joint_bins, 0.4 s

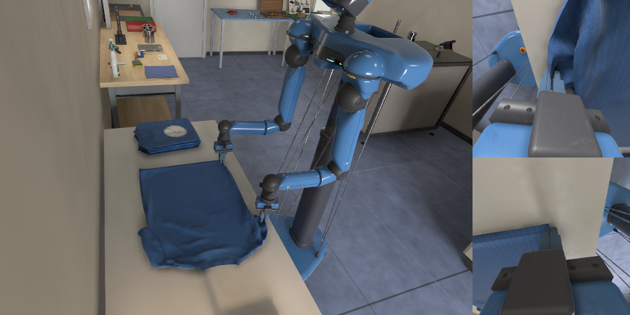R joints 6 -6 100 0 -93 84, 398 -250 15, 1 0 -100, -100 0 -1, 3. L joints -1 -16 109 0 -93 73, 335 210 15, 0 0 -100, 95 -31 0, 7. Torso joints 755. Base. Camera 861 1024 1061, -32 -74 -60, -94 32 10

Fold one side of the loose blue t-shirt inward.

128 129 127 128 127 128 0 128 128 128 128 128 127 0 128 128 128 128
